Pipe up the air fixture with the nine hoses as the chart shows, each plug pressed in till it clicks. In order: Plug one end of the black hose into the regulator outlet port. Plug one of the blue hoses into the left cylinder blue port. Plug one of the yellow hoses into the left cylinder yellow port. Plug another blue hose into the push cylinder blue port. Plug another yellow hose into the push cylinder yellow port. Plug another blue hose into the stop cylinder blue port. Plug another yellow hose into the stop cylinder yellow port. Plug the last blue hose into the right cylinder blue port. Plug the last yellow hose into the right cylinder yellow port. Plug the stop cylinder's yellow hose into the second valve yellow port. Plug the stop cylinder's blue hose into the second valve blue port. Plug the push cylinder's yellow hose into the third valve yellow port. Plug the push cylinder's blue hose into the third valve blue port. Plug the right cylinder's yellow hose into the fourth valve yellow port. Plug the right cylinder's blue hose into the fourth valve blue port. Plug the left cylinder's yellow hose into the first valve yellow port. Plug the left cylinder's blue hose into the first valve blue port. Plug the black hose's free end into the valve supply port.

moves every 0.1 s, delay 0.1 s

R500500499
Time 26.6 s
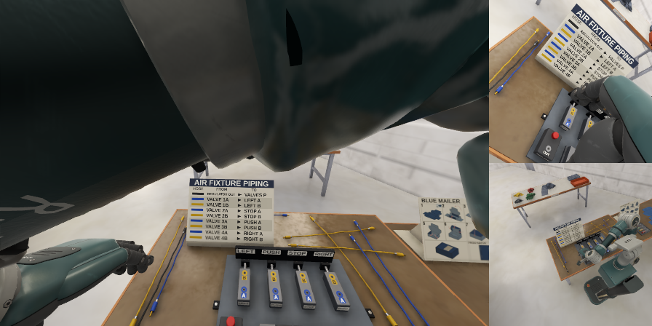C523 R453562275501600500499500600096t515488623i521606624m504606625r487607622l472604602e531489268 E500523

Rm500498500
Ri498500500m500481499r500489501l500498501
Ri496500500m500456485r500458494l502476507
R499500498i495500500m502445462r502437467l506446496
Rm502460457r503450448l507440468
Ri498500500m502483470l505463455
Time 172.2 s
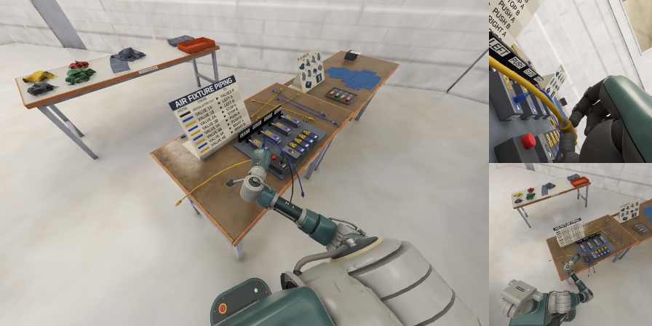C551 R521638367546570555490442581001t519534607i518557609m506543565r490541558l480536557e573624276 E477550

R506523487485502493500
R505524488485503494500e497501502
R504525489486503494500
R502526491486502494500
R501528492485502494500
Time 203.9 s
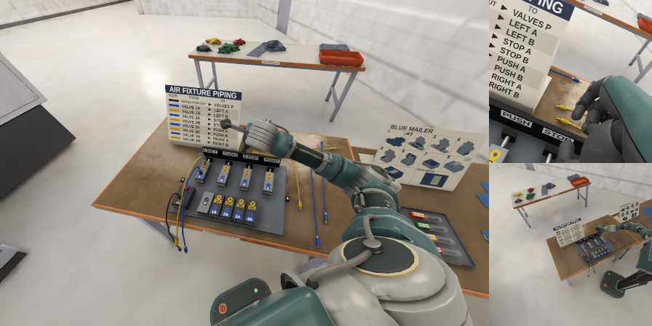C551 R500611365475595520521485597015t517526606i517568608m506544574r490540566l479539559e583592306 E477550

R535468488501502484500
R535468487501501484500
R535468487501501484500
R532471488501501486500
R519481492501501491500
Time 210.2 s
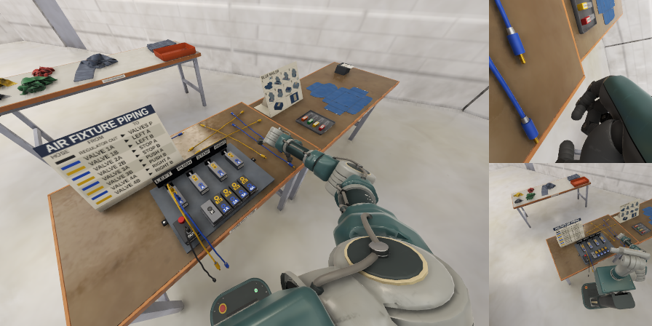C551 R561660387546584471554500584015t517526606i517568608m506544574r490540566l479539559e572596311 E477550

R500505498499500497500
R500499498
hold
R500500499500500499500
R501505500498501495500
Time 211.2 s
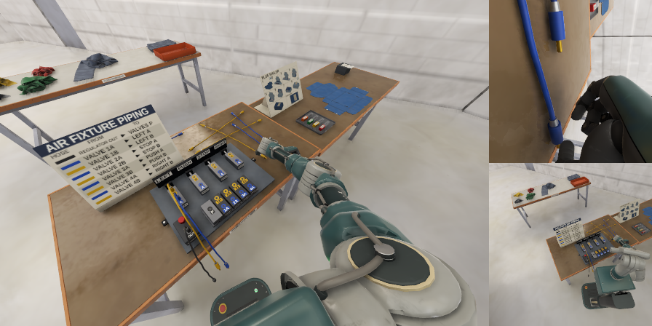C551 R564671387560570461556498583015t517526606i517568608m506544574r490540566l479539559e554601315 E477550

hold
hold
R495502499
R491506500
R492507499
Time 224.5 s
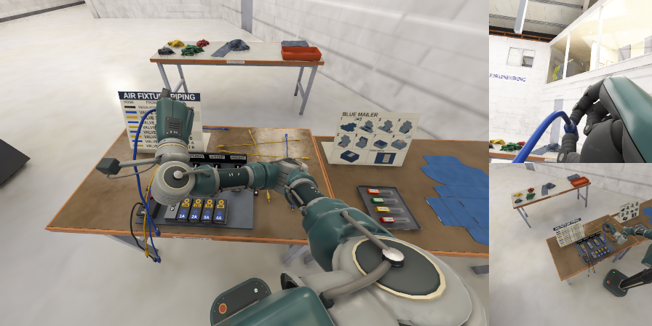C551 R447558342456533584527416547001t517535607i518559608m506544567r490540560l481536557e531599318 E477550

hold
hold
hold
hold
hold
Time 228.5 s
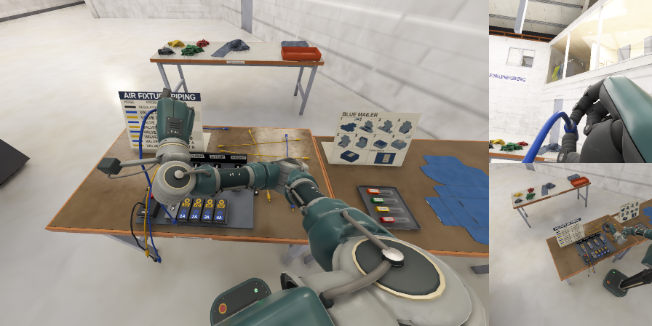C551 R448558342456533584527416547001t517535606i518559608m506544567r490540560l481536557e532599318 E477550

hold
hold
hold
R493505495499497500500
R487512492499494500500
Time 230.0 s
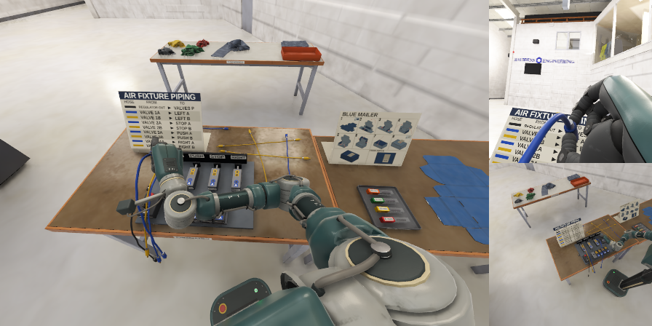C551 R429591332433544560511426566001t517535606i518559608m506544567r490540560l481536557e536611310 E477550

R501546498489500500500e509512487
R503544500487499500500e511510490
R506537504485499500500e513505494
R508530507484499500500e514501497
R509524510483499500500e514498500
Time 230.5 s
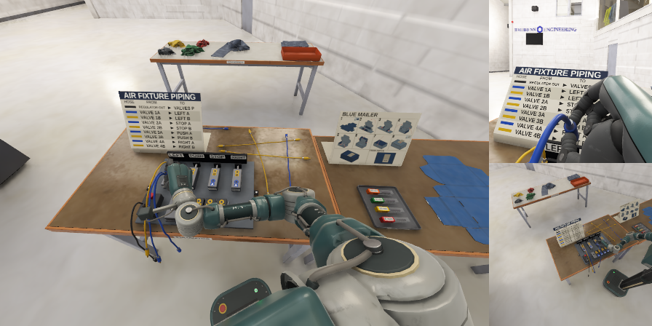C551 R430616332432555549510442581001t517535606i518559608m506544567r490540560l481536557e542617303 E477550

R509522510483499500500e514496503
R509520511483498500500
R510521512484498500500
R512524515484498500500
R514528518484498500500
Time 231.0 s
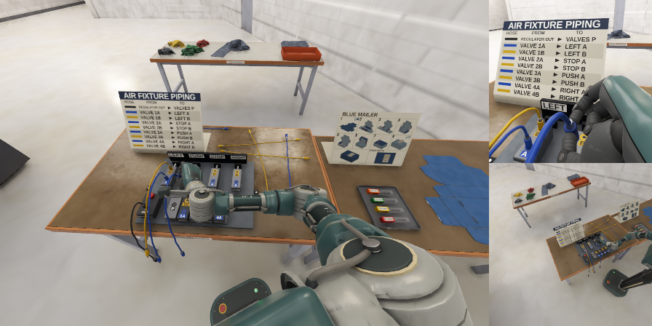C551 R435629337431567527507469595001t517535606i518559608m506544567r490540560l481536557e549615304 E477550

R514529521486498500500
R513528520488498500500e513490506
R511524518491499500500e510490506
R510520514493499500500
R507515510495499500500
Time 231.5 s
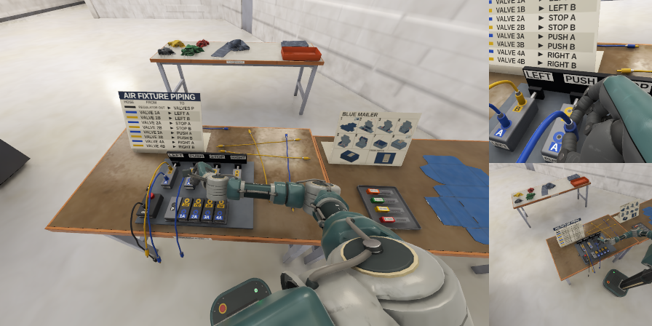C551 R442644347431572508504493600001t517535606i518559609m506544567r490540560l481536557e557611306 E477550

R506511508496499500500
R503507505497500500500
R502504502
R500501500
hold
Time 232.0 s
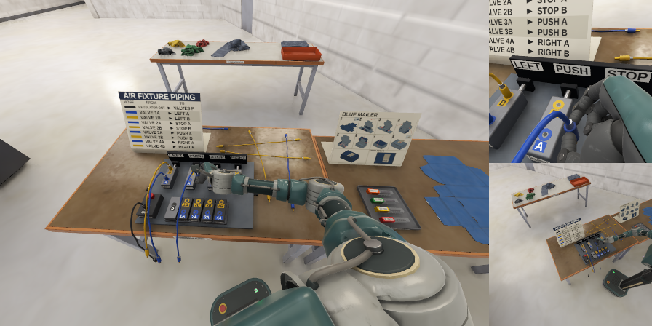C551 R445650351431572502503500600001t517535606i518560609m506544567r490540560l481536557e558610307 E477550

hold
hold
hold
hold
hold
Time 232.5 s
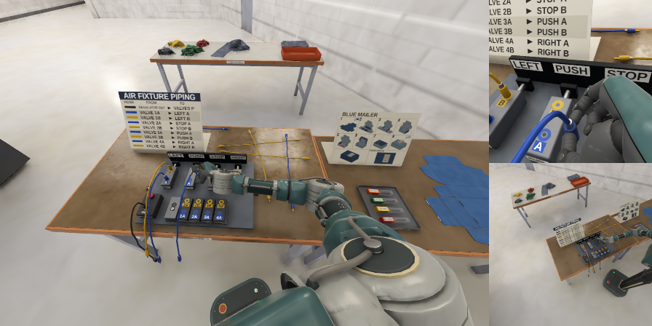C551 R445650352431572502503500600001t517535606i518560609m506544567r490540560l481536557e558610307 E477550

R483503502500500501500
R468506504501500503500
R466507504501500503500
R476507503501500502500e478505501
R488504501
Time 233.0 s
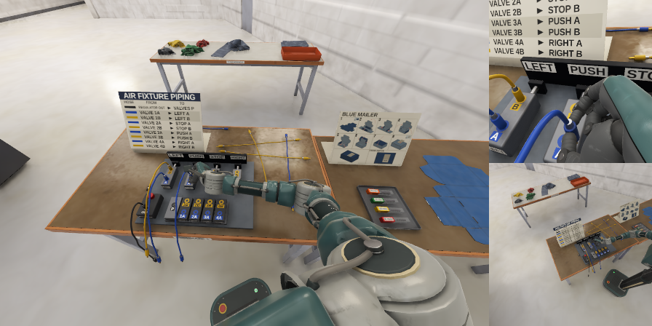C551 R435653353429570503503499600001t517535606i518560609m506544567r490540560l481536557e549613306 E477550

R497501499500500501500
hold
hold
hold
hold
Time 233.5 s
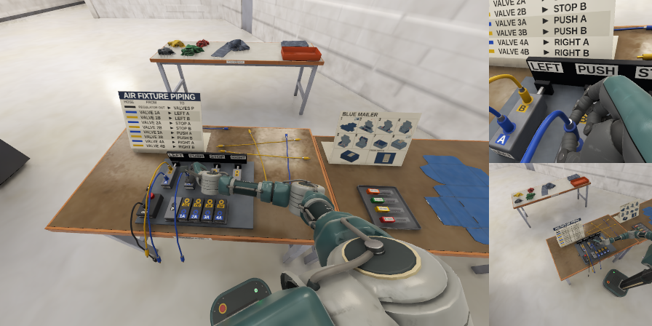C551 R432653354427569503503499600001t517535606i518560609m506544567r490540560l481536557e546613306 E477550

hold
R499501499
R499504499501500501500
R499506499
R499507498501500501500
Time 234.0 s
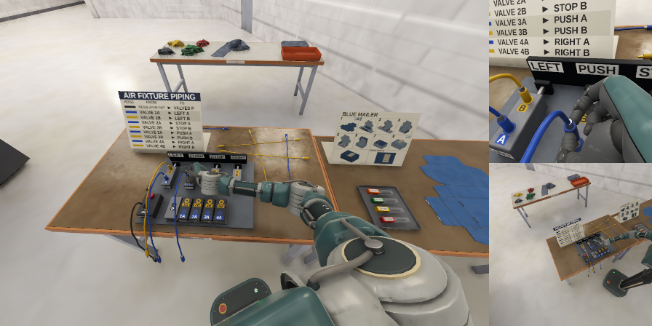C551 R431654354427568503503498600001t517535606i518560609m506544567r490540560l481536557e546614306 E477550

R499506499
R499507499
R499507499
R500506499
R501506499
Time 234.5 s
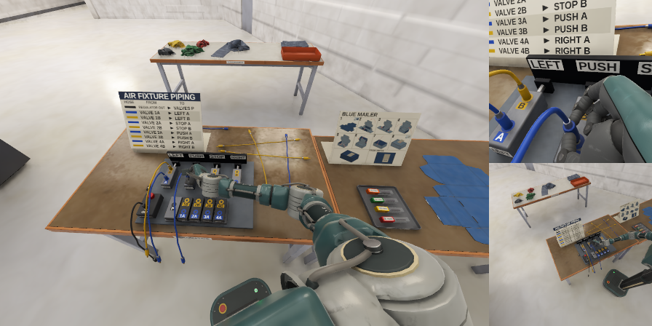C551 R431656354426567504503497600001t518535606i518560609m506544567r490540560l481536557e545615305 E477550

hold
R500505499
R500506499
hold
R500507498
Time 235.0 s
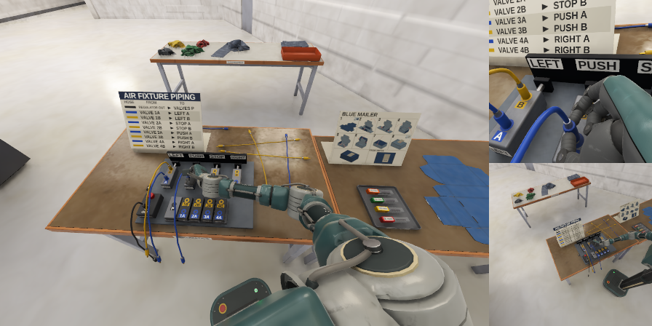C551 R431657355426567504503497600002t518535606i518560609m506544567r490540560l481536557e545615305 E477550

hold
hold
hold
hold
R501507498
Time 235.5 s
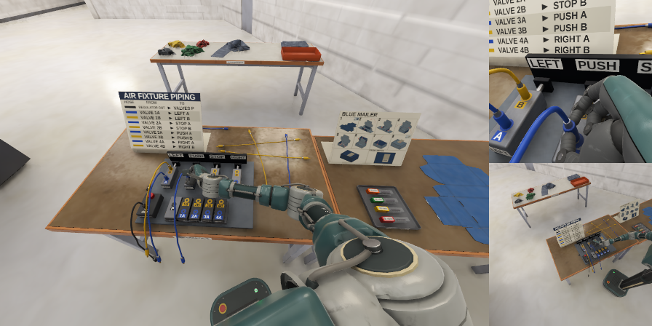C551 R431657355426567504503497600002t518535606i518560608m506544567r490540560l481536557e545616305 E477550

R501510498500500502500
R502513497501500503500
R502515497
R501515497
R501517497
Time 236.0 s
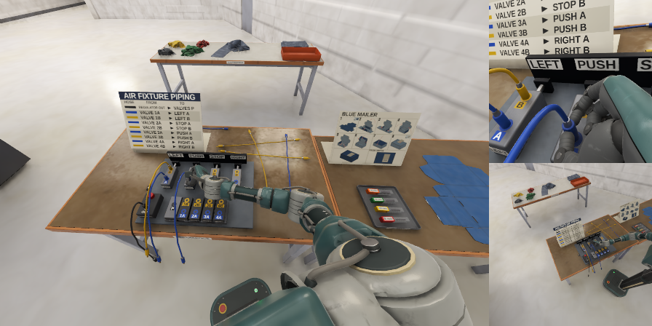C551 R431658355424564505503495600002t520535606i518559608m506544567r490540560l481536557e545617303 E477550

R500517497
R500516497
R500518497
R500519497
R500518497
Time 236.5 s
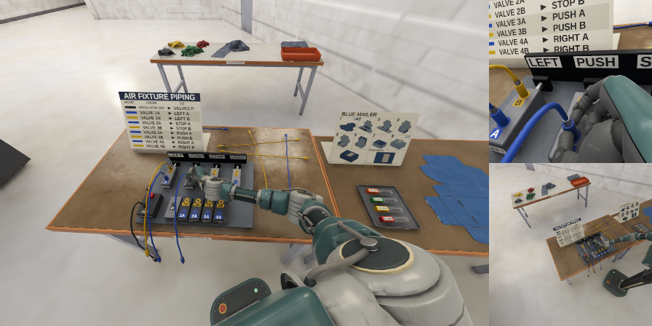C551 R431660355423564505503495600002t522535606i519559607m506544567r490540560l481536557e544618302 E477550

R501516496
hold
hold
hold
R500511497t498516491i503484491l499500500
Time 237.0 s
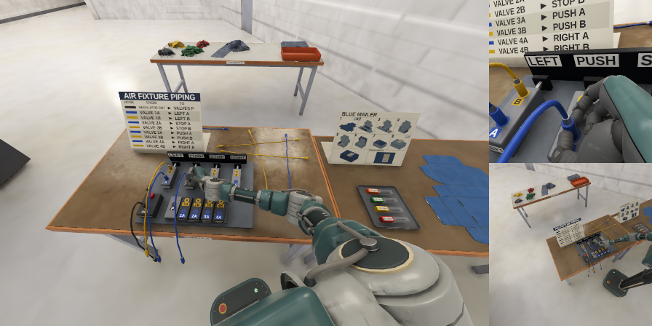C551 R431660355423564506503495600001t523535605i519559607m506544567r490540560l481536557e544619302 E477550

R500506497t499504498i500496498l500500501
R500505497t500499500i500501500l501500500
R500504498499500500500t500498500l501500500
Rt500497501i500501500
R502499498t500497500i500502500
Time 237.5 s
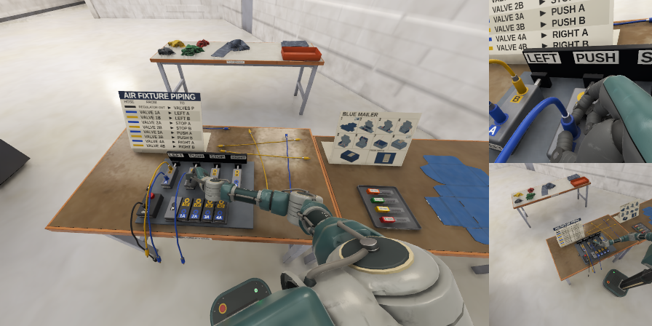C551 R431661354424565505503496600004t523533605i519560607m506544567r490540560l480536557e545618301 E477550

R507497498t498493501i499507500m500500502r500500502l500501501
R514493498t497494501i499507500m500500503l500501500
R523481499500500499500t496496501i499505501m500500506l500501500
R529469499499500498500t496499501m500500505r500500502l500501500e533480512
R529462500498500497500m500500504r500500502e533472517
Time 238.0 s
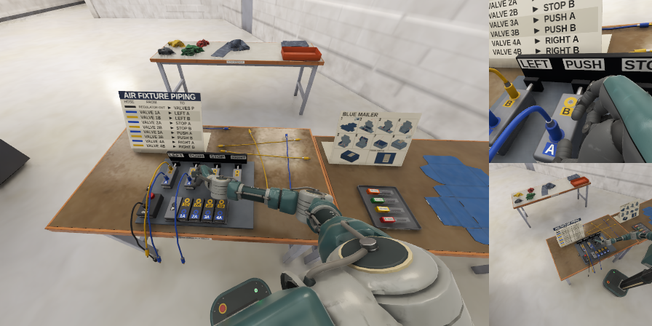C551 R439656354425566505503496600015t519526606i517568607m506543571r490540562l479537557e552617301 E477550

R527459500497501495500r500500502l500501501
R528460500497501492500r500500502
R530461500498501490500l500501501
R533465499500502488500r500500502
R536468499501503487500l500501501e522470510
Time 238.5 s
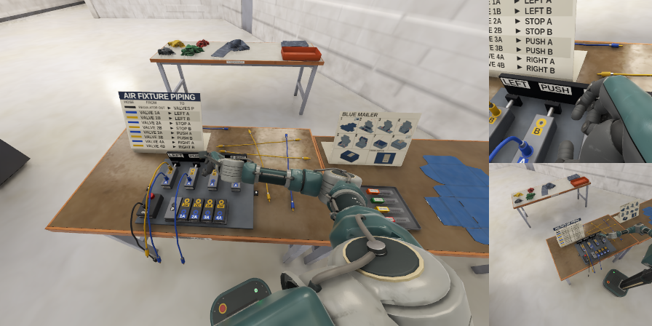C551 R456636355434575504505500600015t517526607i517568608m506543574r491540565l479538558e567602309 E477550

R538471500502503486500
R539472500502503486500
R539472500502504486500
R539472500502504486500
R538472500502503486500
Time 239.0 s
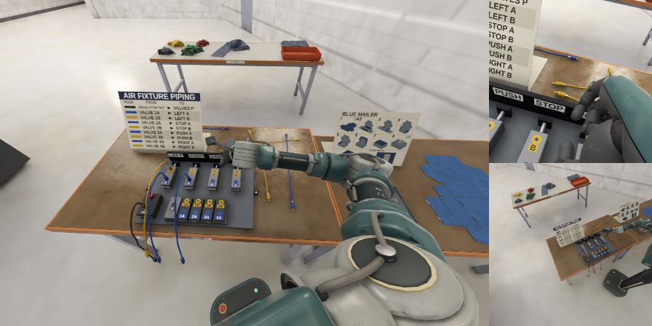C551 R478621356455589511511493599015t517526607i517568608m506543574r491540566l479539559e578588312 E477550

R538472500502503486500e518473499
R539472500502504486500
R539473499503504486500
R538473499503504486500
R538472500502504486500
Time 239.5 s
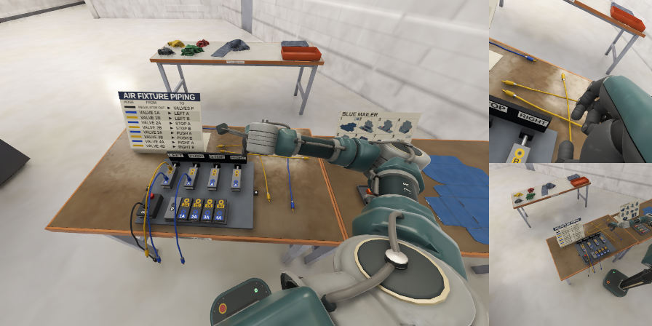C551 R500607357479596518515485598015t517526607i517568608m506543574r491540566l479539559e588575311 E477550

R538472500502503486500
R538473499502503486500
R538473499502504486500
R536475499502504487500
R522484499501502492500
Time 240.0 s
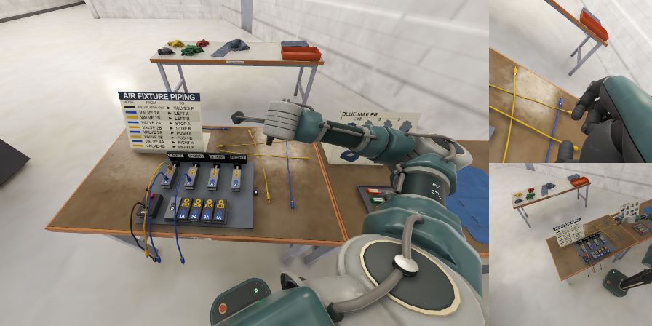C551 R522593358506597522517477596015t517526607i517568608m506543574r491540566l479539559e595566306 E477550

hold
R499500499500500499500
hold
hold
hold
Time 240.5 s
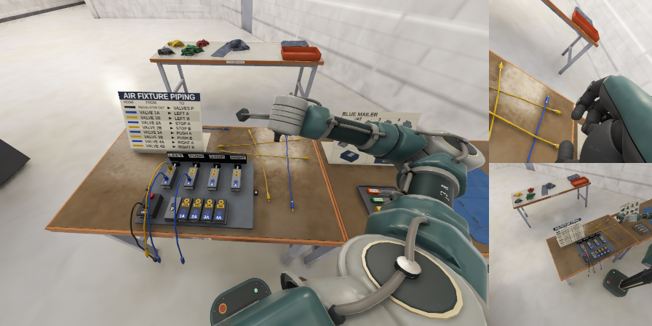C551 R526590358511597523516476596015t517526607i517568608m506543574r491540566l479539559e597564305 E477550

R499499499
R499499499e498510499
Re496518499
Re496523498
Re494525498
R499499498501500499500e492527498
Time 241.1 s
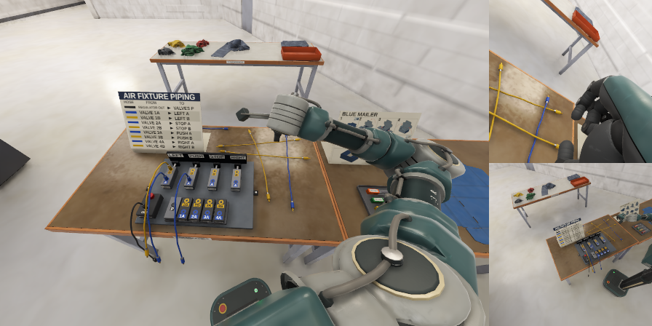C551 R526590358510597523517476596015t517526607i517568608m506543574r491540566l479539559e596570305 E477550

Re490529498
Re486532498
Re484534497
Re481535496
Re478536495
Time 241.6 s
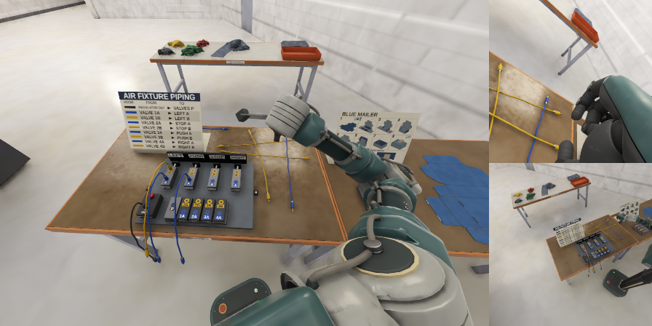C551 R526590358511597523516475595015t517526607i517568608m506543574r491540566l479539559e589587304 E477550

R499501498e476534495
Re481525496
hold
hold
R515509510498497498500
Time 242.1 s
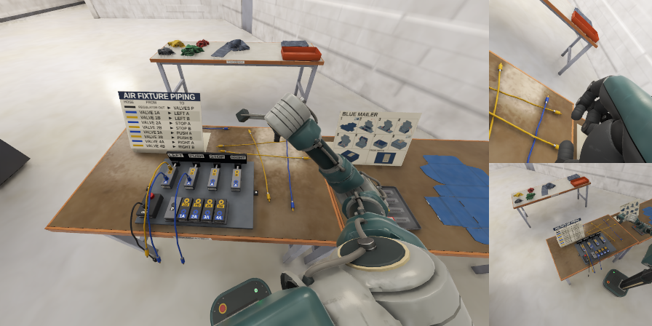C551 R526590358511597523517475595015t517526607i517568608m506543574r491540566l479539559e579601303 E477550

R529520521496493497500
R536524525496492497500
R536524524496492498500
R534524525496492497500
R534524525496492497500
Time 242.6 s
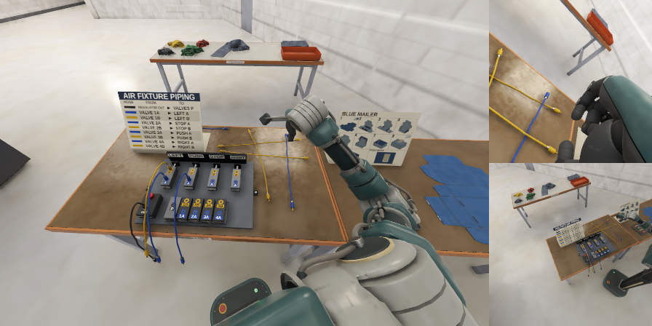C551 R542602370513598517504482598015t517526607i517568608m506543574r491540566l479539559e590599293 E477550

R534524525497492497500
R535524525497492497500
R536523525496492497500
R535523525496492497500
R535524525497492497500
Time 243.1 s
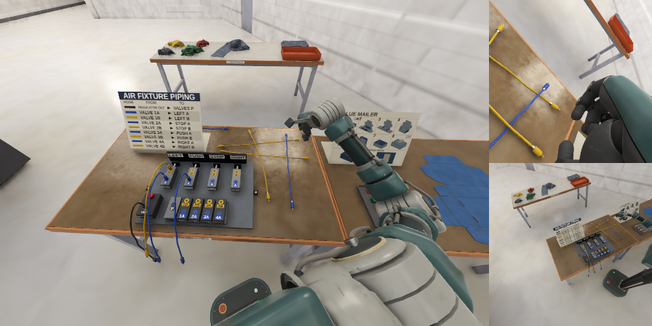C551 R561615384517598511488491599015t517526607i517568608m506543574r491540566l479539559e597596287 E477550

R534525525497492497500
R532527523497495496500
R529531520497498494500
R522537515498504492500
R515541510500509490500
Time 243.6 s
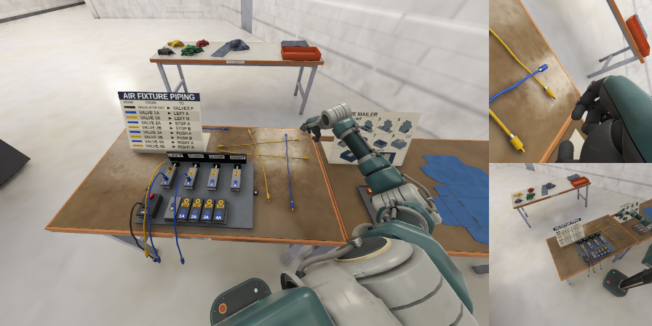C551 R578631396524597506479500598015t517526607i517568608m506543574r491540566l479539559e596594291 E477550

R509541506501512488500
R506540503501513487500
R505538501501512486500
R505537500501510485500
R505534500501508484500
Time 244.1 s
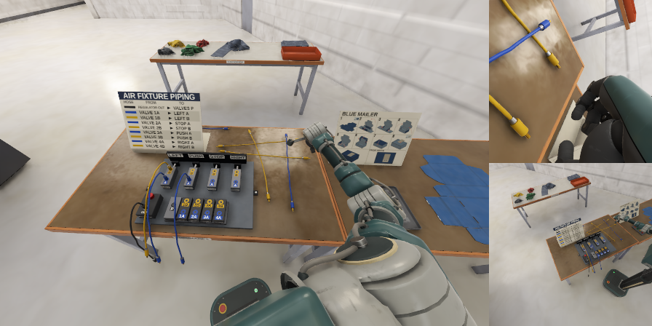C551 R584652399546589499500501600015t517526607i517568608m506543574r491540566l479539559e585603295 E477550

R504530499500506484500
R502517498500504490500
R500505498
hold
hold
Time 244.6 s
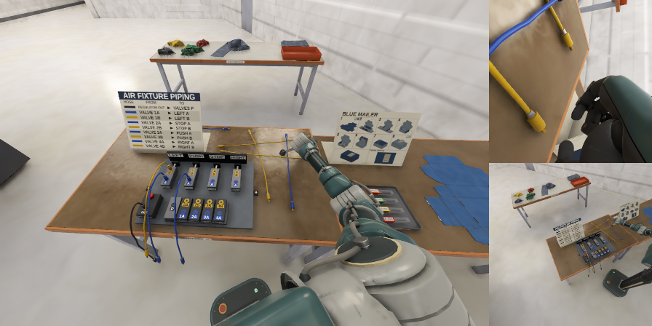C551 R586662399560580495508500600015t517526607i517568608m506543574r491540566l479539559e577608298 E477550

R495503500501499494500
R492508502501498489500
R491515502501498488500
R493518501501498490500
R495512500501499494500
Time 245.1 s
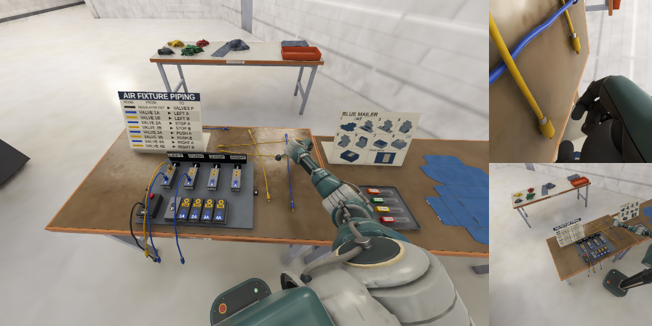C551 R584667401571571497506498600015t517526607i517568608m506543574r491540566l479539559e572610299 E477550

hold
R500499498
R500499498
R500500499
R500506499500499500500
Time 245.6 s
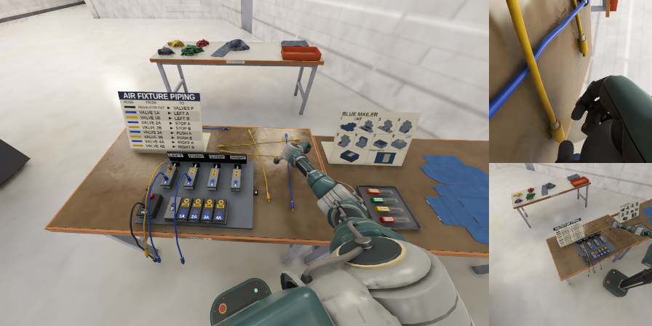C551 R584669401573568498505497600015t517526607i517568608m506543574r491540566l479539559e568611300 E477550

R500513498
R500513498
R500508498
R500503498
Rt501500500
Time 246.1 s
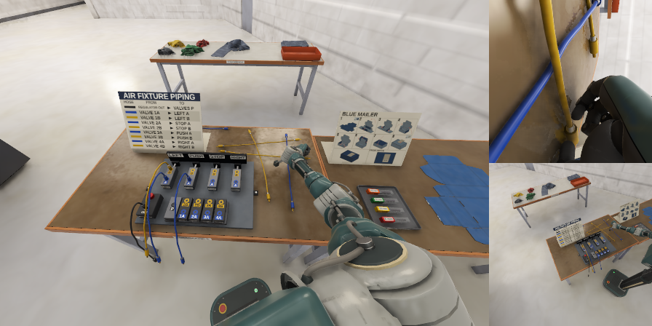C551 R584674401573568499504497600015t516526606i517568608m506543574r491540566l479539559e566611301 E477550

R500502498t502500500
hold
Rt502502500i500497500
R500502498499501500500t502504500i501495500
hold
Ri500495500
Ri500495500
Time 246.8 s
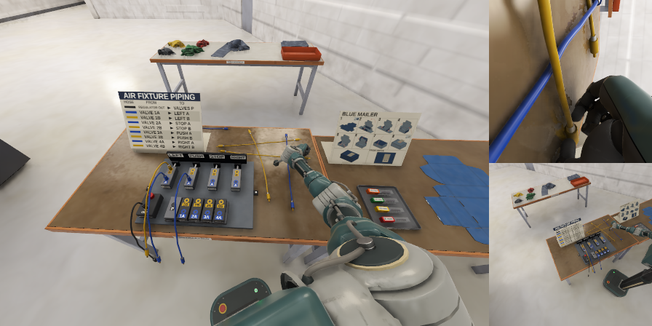C551 R584674402573568498505497600010t516529606i518565608m506543574r491540566l479539559e566611302 E477550

Rt501502500
Rt501503501i501495500
Rt501503501i501495500
Rt501503500
Rt501503500i501495500
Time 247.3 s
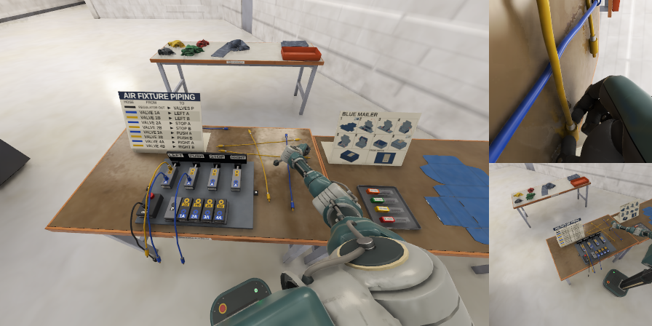C551 R584674402573568498505497600005t517532606i518561608m506543574r491540566l479539559e566611302 E477550

Rt501503498i501496498r500501499
R500502497t502512493i502487492m500500497r500500498l500501498
Rt503520487i504480486r500500497l501500497
Rt504523486i505478485m500500497r500500497l501500497
R499501496i505477484m500500497r500500497l501500498
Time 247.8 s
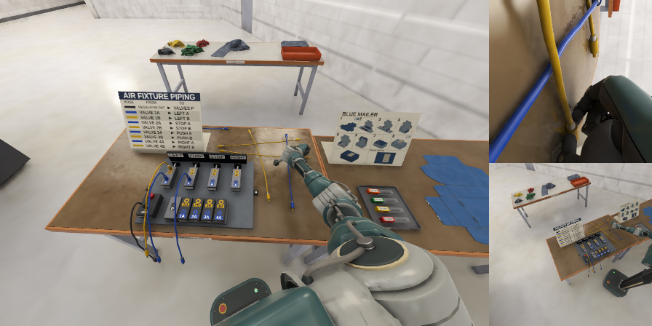C551 R584674402573568498505497600003t517534605i518559607m506543572r491540564l479539557e565611302 E477550

Rt503524486m500500497r500500497l500500498
Rt503523485m500500497r499500497l500500498
Rm500500497l502498500
Ri505476483l502498501
hold
